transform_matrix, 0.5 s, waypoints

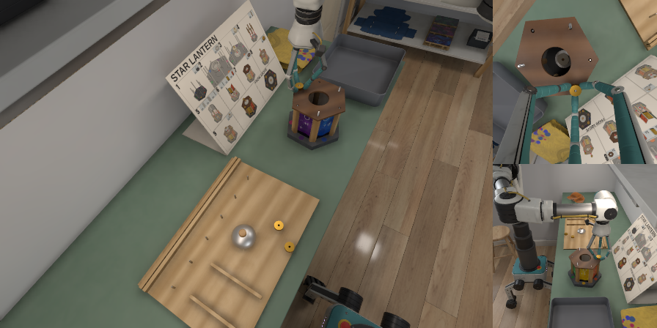R 524 -516 152, 0 0 -100, 96 29 0, 19, tips 0 -15 199, 15 9 199, -14 8 200. Base. Camera 312 67 706, 33 -41 -85, -86 -51 -8
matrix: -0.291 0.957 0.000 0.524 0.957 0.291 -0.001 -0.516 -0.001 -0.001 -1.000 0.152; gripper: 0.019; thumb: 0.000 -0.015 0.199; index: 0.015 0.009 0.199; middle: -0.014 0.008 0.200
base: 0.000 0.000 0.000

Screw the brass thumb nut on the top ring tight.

matrix: -0.399 0.917 -0.001 0.524 0.917 0.399 0.001 -0.517 0.001 -0.001 -1.000 0.152; gripper: 0.024; thumb: 0.000 -0.017 0.200; index: 0.017 0.010 0.200; middle: -0.015 0.009 0.200
